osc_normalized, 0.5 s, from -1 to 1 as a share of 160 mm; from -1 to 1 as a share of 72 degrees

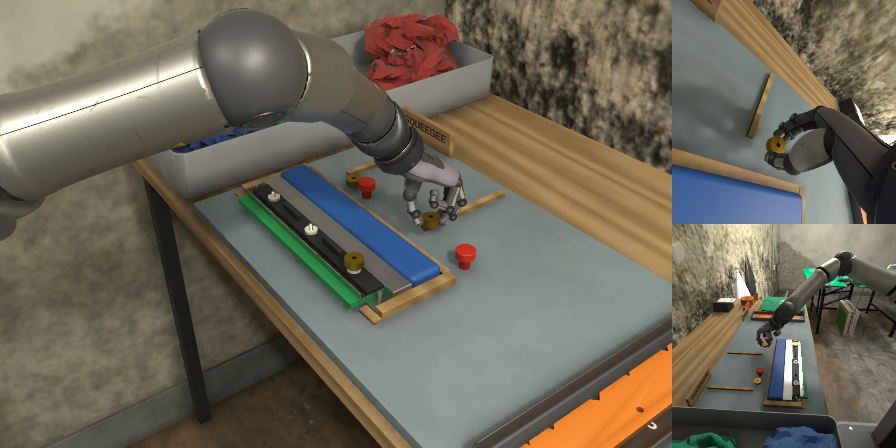R 610 -177 59, 0 0 -100, 94 -35 0, 20, tips 13 23 104, 20 55 105, 5 54 105, -9 35 48. Base. Camera 85 -756 582, 44 69 -57, 83 -55 -3

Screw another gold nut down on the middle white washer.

[-0.343, 0.222, 0.098, -0.001, 0.003, 0.234, 0.88, 0.000, 0.000, 0.000, 0.000, 0.000, 0.000, 0.000, 0.000, 0.000, 0.000, 0.006, -0.004, 0.000, 0.000, 0.000]
